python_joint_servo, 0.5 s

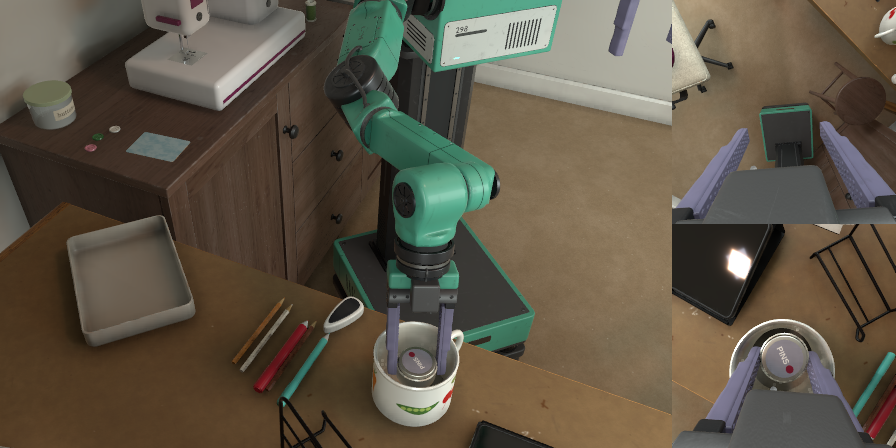R joints 69 36 -52 53 52 -83 29, 637 -391 80, 29 -11 -95, -34 -94 0, 50. L joints 131 -9 -95 36 125 -115 51, 476 -17 387, 0 0 -100, 0 -100 0, 80. Torso joints 650. Camera 1092 -668 774, -70 26 -66, 34 94 0
right.servo_j([1.206, 0.630, -0.906, 0.923, 0.913, -1.449, 0.503])
right.gripper.move(0.050)
left.servo_j([2.293, -0.163, -1.656, 0.624, 2.183, -2.016, 0.898])
left.gripper.move(0.080)
torso.move(0.650)

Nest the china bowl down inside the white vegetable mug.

right.servo_j([1.128, 0.596, -0.916, 0.849, 0.894, -1.324, 0.489])
right.gripper.move(0.040)
left.servo_j([2.293, -0.164, -1.656, 0.622, 2.183, -2.016, 0.898])
